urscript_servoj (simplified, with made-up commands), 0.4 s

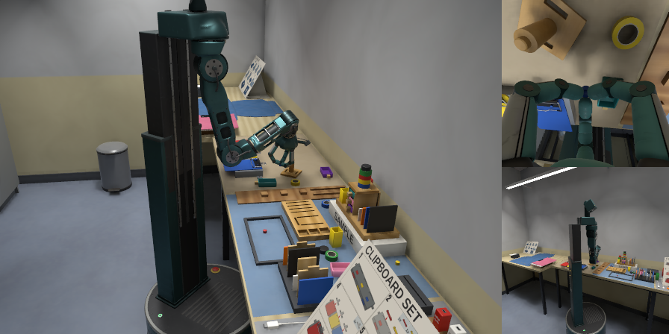R joints -52 5 117 37 -99 148, 213 302 872, -21 -4 -98, 20 -98 0, 8, tips 0 -12 136, 11 6 136, -10 6 136. Torso joints 691. Base. Camera 1016 -1113 1569, -51 76 -40, 83 56 1
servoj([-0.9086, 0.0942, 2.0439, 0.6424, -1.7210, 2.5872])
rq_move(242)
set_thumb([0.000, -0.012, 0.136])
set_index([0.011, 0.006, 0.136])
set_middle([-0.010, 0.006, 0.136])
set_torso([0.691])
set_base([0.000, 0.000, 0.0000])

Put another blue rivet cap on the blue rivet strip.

servoj([-0.8996, 0.0981, 2.0347, 0.6484, -1.7220, 2.5801])
rq_move(255)
set_thumb([0.000, -0.007, 0.133])
set_index([0.005, 0.001, 0.132])
set_middle([-0.005, 0.002, 0.132])
set_base([-0.089, 0.000, -0.0010])
